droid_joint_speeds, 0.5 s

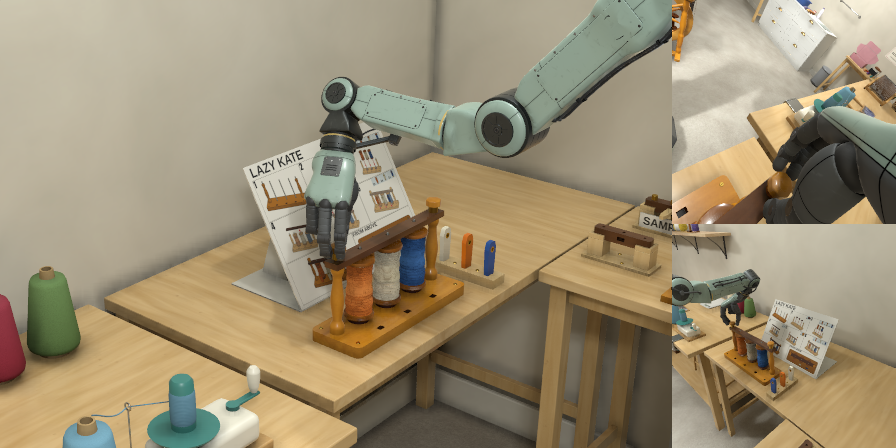R joints -16 35 57 35 -105 -108, 572 249 199, 1 0 -100, -64 77 0, 34, tips 19 30 149, 31 82 150, 8 83 150, -13 48 80. Torso joints 832. Base. Camera -879 1332 1013, 74 -55 -39, -59 -80 1

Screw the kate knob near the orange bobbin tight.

[-0.08, 0.23, -0.43, -0.19, -0.12, -0.59, 0.71, 0.000, 0.000, 0.000, 0.000, 0.000, 0.000, 0.000, 0.000, 0.000, 0.000, 0.000, 0.000, 0.000, 0.000, 0.000, 0.000]
